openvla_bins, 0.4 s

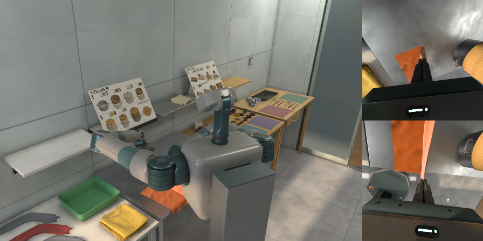R 18 376 1641, 16 80 58, 61 -54 58, 2. L -184 311 1782, 30 86 42, 65 -50 57, 2. Base. Camera 1126, 1 -92 -40

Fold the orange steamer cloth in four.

115 146 120 141 129 117 0 113 146 117 145 141 121 0 128 128 128
